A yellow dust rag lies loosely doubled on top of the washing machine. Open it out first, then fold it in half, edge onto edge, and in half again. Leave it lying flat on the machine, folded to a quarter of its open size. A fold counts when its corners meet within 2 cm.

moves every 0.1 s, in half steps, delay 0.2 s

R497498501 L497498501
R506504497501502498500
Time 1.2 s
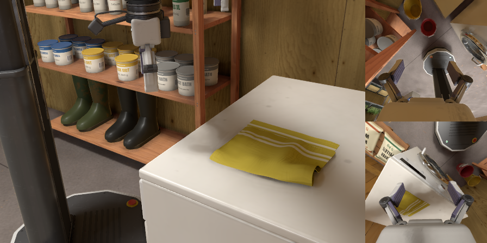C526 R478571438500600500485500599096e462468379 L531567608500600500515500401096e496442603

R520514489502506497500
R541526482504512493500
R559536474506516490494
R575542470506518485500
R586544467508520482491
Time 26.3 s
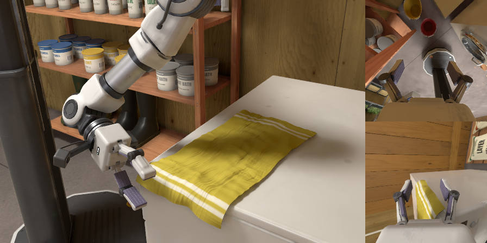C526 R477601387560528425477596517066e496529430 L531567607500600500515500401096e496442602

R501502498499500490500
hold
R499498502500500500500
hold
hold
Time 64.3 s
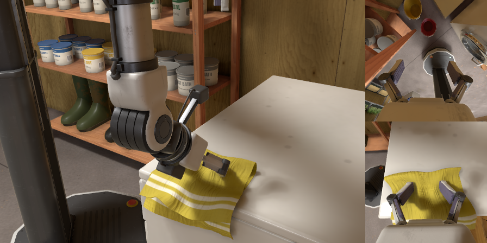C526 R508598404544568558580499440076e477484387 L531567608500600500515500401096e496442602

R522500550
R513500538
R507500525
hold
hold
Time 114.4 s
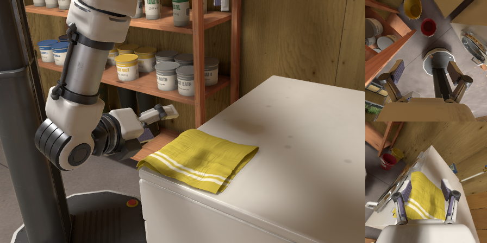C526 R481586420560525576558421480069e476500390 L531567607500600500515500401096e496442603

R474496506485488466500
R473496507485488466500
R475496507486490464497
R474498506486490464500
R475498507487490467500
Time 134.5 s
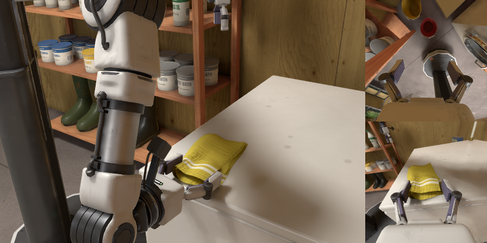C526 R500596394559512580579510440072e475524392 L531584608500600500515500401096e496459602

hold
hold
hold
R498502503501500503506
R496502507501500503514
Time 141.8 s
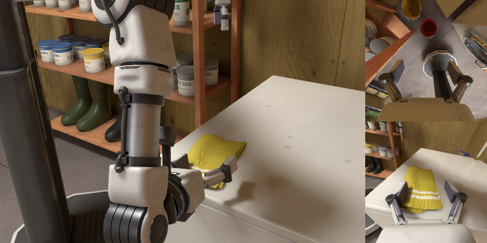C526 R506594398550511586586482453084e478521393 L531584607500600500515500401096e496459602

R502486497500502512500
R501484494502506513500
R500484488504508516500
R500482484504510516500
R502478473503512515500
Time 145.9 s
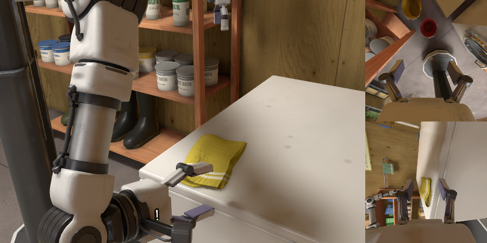C526 R502594376577518561501596472059e470520387 L531584607500600500515500401096e496459603

R495490488497502501506
R493480473497506501520
R493466452494512499500
R496454442493514496517
R502446441493514496500
R505444447493514496507
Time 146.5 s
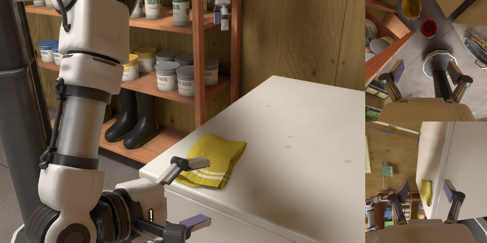C526 R502587366582519554499595468091e466515384 L531584607500600500515500401096e496459603

R505454464495510497500
R502464476495508497500
R502480489
hold
R497496501
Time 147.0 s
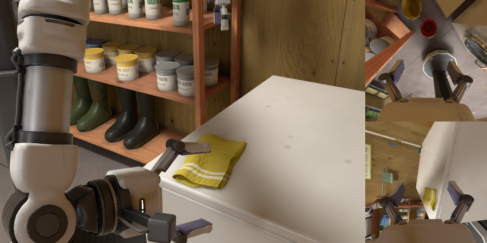C526 R503579358586520548499593464096e457504378 L531584607500600500515500401096e496459603

hold
hold
hold
hold
R498496503
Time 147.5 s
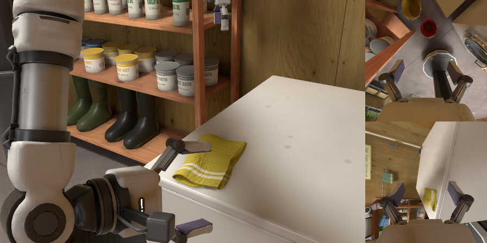C526 R503579358586520548499593464096e457504378 L531584607500600500515500401096e496459603

hold
hold
hold
hold
hold
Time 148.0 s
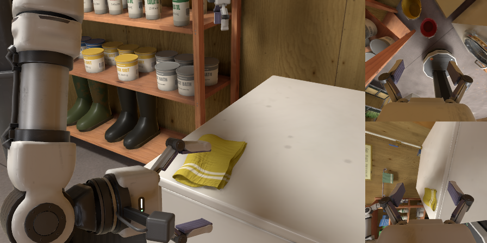C526 R503579358586520548498593464096e457504378 L531584607500600500515500401096e496459603

done
